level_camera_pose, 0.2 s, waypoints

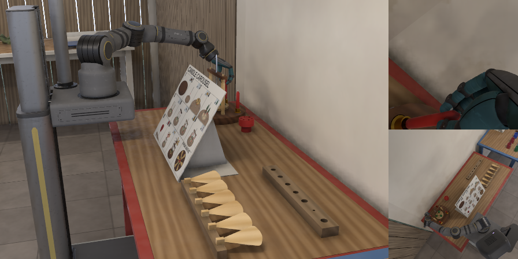R 127 468 1925, 2 97 -24, 100 -3 -2, 6, tips 13 30 104, 20 49 105, 5 48 104. Base. Camera 594, -1 34 94, 100 2 0
R532617731502597476600497498006t500500500i500500500m500500500 B500500500

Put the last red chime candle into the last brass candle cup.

R532618731501598479600498498000t501512496i498492497m500495498 B501500500
